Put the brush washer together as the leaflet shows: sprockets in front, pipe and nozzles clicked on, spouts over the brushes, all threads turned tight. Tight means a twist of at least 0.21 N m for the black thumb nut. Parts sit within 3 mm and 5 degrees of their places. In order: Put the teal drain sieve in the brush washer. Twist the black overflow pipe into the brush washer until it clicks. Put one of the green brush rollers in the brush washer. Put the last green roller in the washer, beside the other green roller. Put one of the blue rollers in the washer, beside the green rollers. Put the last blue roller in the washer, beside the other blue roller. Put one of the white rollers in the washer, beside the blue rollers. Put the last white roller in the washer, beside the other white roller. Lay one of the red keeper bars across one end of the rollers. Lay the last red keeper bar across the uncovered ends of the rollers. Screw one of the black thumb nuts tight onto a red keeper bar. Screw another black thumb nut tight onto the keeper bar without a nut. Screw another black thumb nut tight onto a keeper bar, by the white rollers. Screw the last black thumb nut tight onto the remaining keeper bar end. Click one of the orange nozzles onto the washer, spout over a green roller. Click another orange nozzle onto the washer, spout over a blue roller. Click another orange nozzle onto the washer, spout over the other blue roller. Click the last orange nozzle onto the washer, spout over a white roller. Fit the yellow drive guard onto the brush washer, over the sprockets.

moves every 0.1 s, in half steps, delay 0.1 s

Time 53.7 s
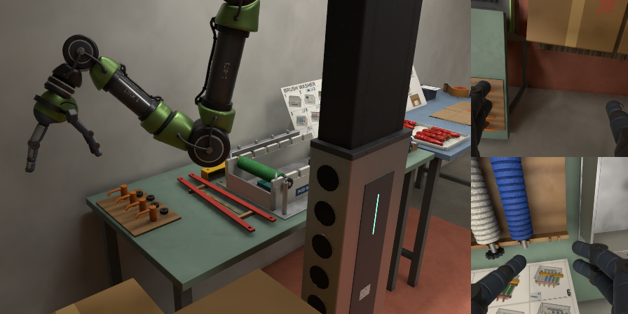C523 R610643688486599507425494434053t500465645i512534647m488534646e590589589 L402594472500600500424500434126t500575645i512426647m488426647e483591490

R661528541505502493500
R651530534
R638532530504500495500
R618534526504500495500
R597536523
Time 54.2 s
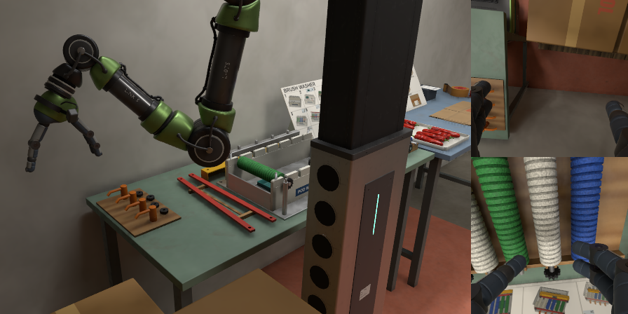C523 R640649696489599509425498434053t500465645i512534647m488534646e601584601 L403594472500600500424500434126t500575645i512426647m488426647e483591490

R576536521
R555534518
R536526514
R518516508
R508506501
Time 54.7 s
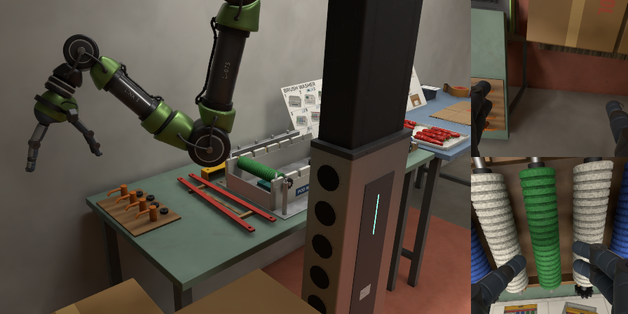C523 R653656700490599510425499434053t500465645i512534647m488534646e608578609 L403594472500600500424500434126t500575645i512426647m488426647e483591490

hold
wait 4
R499498497
hold
hold
hold
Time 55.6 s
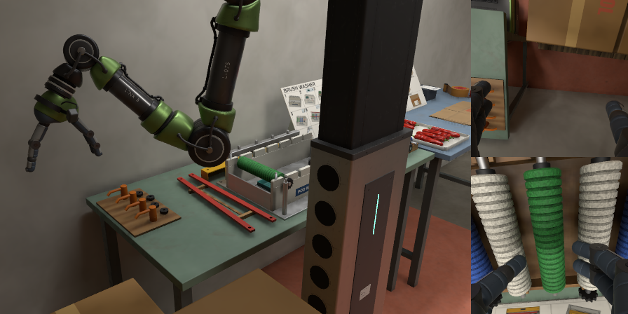C523 R654657700491599510425500434053t500465645i512534647m488534646e608578609 L403594472500600500424500434126t500575645i512426647m488426647e483591490

R498512499
R496528498
R496542498
R498550499
R501548498
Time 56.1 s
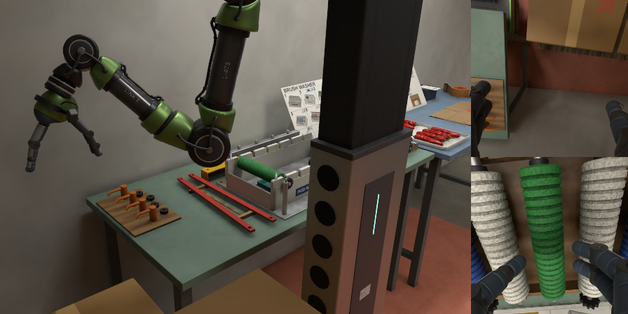C523 R653663701491599510425500434053t500465645i512534647m488534646e609576611 L403594472500600500424500434126t500575645i512426647m488426647e483591490

R501542498
R499532497
R499524497
R499514497
hold
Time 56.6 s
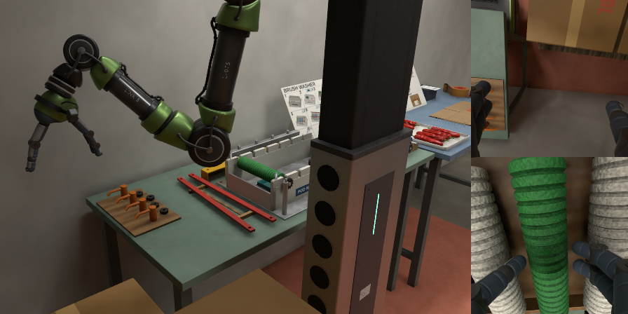C523 R653670701491599510425500434052t500465645i512534647m488534646e611573616 L403594472500600500424500434126t500575645i512426647m488426647e483591490

hold
Rt500504500i500496499m500496500
Rt500510500i500495499m500495500
Rt500505500i500495500
Rt500499500i500496500m500495500
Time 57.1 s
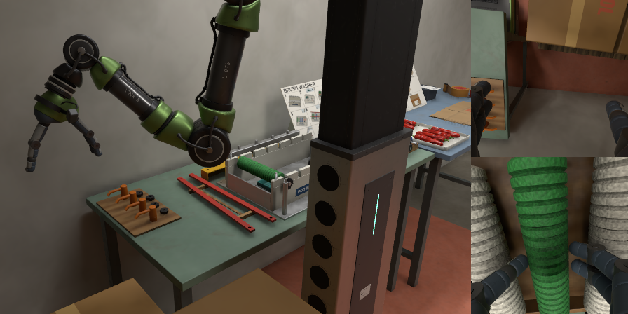C523 R653670701491599510425500434044t500469645i512530646m488531647e611573616 L403594472500600500424500434126t500575645i512426647m488426647e483591490

Ri500501500m500495500
Rt500507498i500496499m500496499
Rt500521495i500487497m500487497
Rt500531489i500478494m500478493
Rt500531487i500475492m500475491
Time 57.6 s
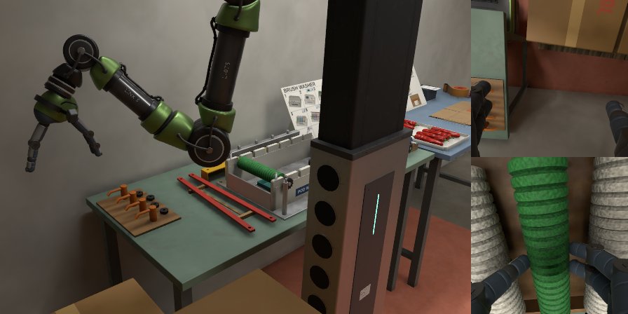C523 R653670701491599510425500434041t500471645i512529646m488529646e611573616 L403594472500600500424500434126t500575645i512426647m488426647e483591490

Rt500531488i500474492m500474491
Rt500530488
hold
hold
R501478498
R498454495
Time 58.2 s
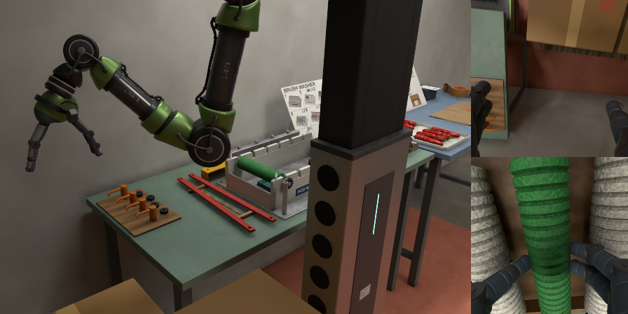C523 R653670701491599510425500434040t500472644i512529646m488528646e611573615 L403594472500600500424500434126t500575645i512426647m488426647e483591490

R485422485
R467398470
R439384449
R419378431
R400384419499500502500
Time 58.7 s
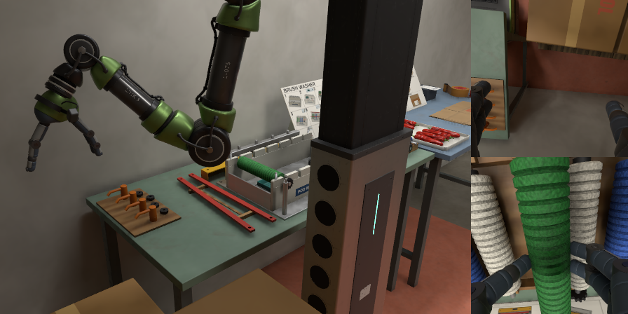C523 R646652694491599510425500434040t500472644i512529646m488529646e602584599 L403594472500600500424500434126t500575645i512426647m488426647e483591490

R393392411498500504500
R386402406
R383408403498500505500
R381416399496500505500
R377422397496500505500
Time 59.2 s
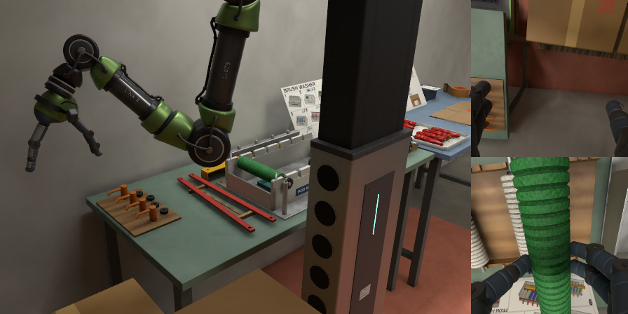C523 R623633676489599510424498435040t500472644i512529646m488529646e590592578 L403594472500600500424500434126t500575645i512426647m488426647e483591490

R375430397496500505500
R373436396496500505500
R372442393
R372448393496500505500t500529489i500473491
R370454392
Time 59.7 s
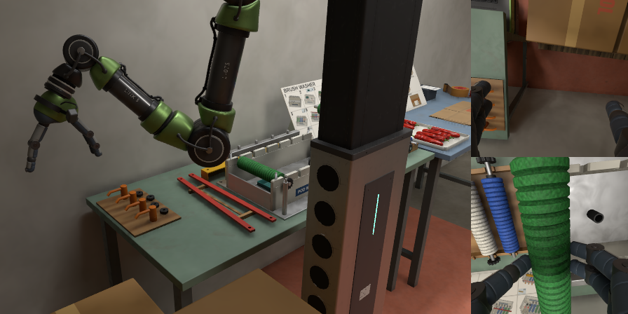C523 R598620655488599508424496435040t500472644i512529646m488529646e585593558 L402594472500600500424500434126t500575645i512426647m488426647e483591490

R369460392496500505500
R367468391496500505500
R368476389495500507500
R368488389
R369498390498500505500
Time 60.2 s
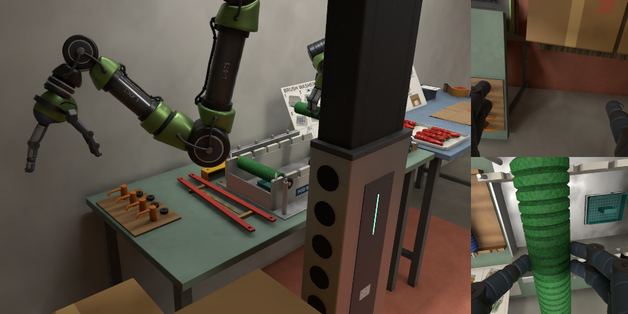C523 R571614633485599506424493435040t500472644i512529646m488529646e592590543 L402594472500600500424500434126t500575645i512426647m488426647e483591490

R369514392498498505500
R372528393
R380548401496500505500
R389564409
R409580425497500503500
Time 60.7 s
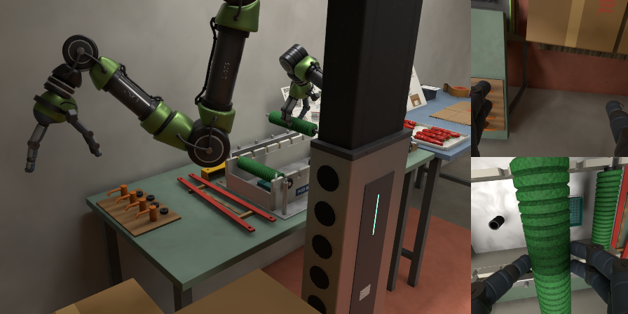C523 R546621612483599504425490435040t500472644i512529646m488529646e606589546 L402594472500600500424500434126t500575645i512426647m488426647e483591490

R426588439
R448588455
R464582469498500504500
R478570481
R490556489
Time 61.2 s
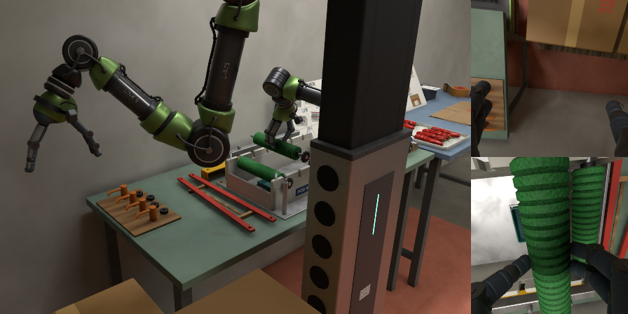C523 R535638603483598503425489435040t500472644i512529646m488529646e609589552 L402594472500600500424500434126t500575645i512426647m488426647e483591490

R496534494
R501516498
hold
hold
hold
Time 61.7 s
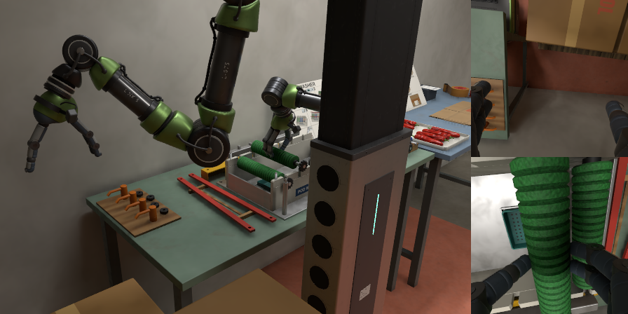C523 R534643603482598503425488435040t500472644i512529646m488529646e609589552 L402594472500600500424500434126t500575645i512426647m488426647e483591490

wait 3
R504498500
hold
hold
R503496499
hold
hold
R502516501
R503534503498500499500
R503550503
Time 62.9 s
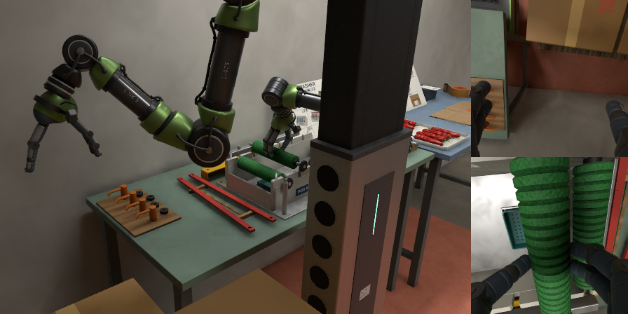C523 R534644603482598503425488435040t500472644i512529646m488529646e609589552 L402594472500600500424500434126t500575645i512426647m488426647e483591490

R503552503
R502546501t500528490i500473490m500473490
R503534499
R503520499
hold
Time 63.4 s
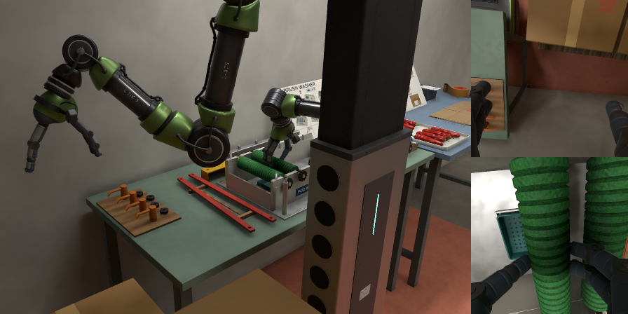C523 R534654604482598502425488435040t500472644i512529646m488528646e608589552 L402594472500600500424500434126t500575645i512426647m488426647e483591490

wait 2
R503500499t500522493i500480494m500480494
Rt500508498i500493498m500493498
Rt500499500i500501500m500501500
Rt500498500i500502500m500502500
Rt500497500i500503500m500503500
Rt500497500i500503500m500503500
hold
